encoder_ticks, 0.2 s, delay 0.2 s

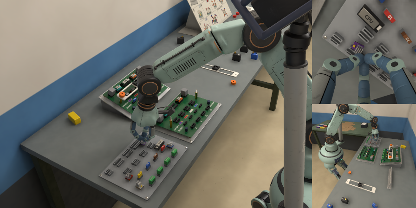R joints -48 20 93 -17 51 -65, 380 381 55, 17 6 -98, -52 85 -4, 0, tips 0 -8 147, 7 4 146, -7 4 146. Torso joints 154. Base. Camera -335 869 820, 64 -50 -59, -64 -76 -6
1507,2276,3107,1857,2631,1303,0,0,-8,147,7,4,146,-7,4,146,154,0,0,2048

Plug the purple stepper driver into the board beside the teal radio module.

1508,2276,3107,1858,2631,1304,12,0,-32,146,5,3,145,-5,3,145,154,0,0,2048
